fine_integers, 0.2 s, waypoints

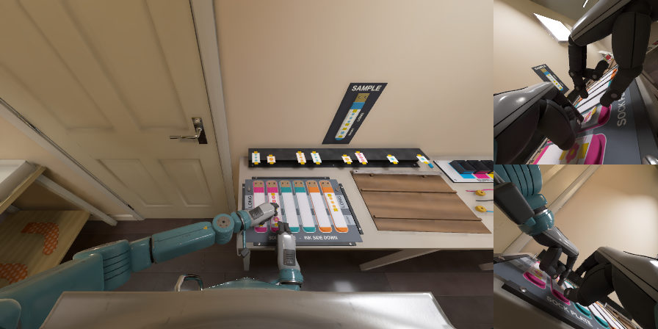R 309 -112 40, 77 0 -64, 64 -12 76, 9, tips 15 30 124, 16 64 125, 7 44 74. L 371 -106 19, 30 -52 -80, -40 69 -60, 0, tips 21 -44 80, 17 -48 125, 6 -44 75. Base. Head 0 50. Camera 111 0 627, 64 0 -77, 0 -100 0
30920,-11238,3961,18130,16127,8453,871,1495,2996,12417,1558,6383,12538,651,4351,7405,37126,-10617,1875,-7371,27420,-9059,0,2091,-4407,8022,1712,-4795,12452,577,-4402,7456,0,0,0,13,8724

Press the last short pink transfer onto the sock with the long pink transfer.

30920,-11437,4161,18135,16129,8451,932,1510,2953,12415,1548,6451,12542,643,4353,7320,37323,-10701,2264,-7406,27473,-8891,0,2087,-4418,8027,1912,-3595,11952,576,-4401,7447,-3,6,1,1,8711
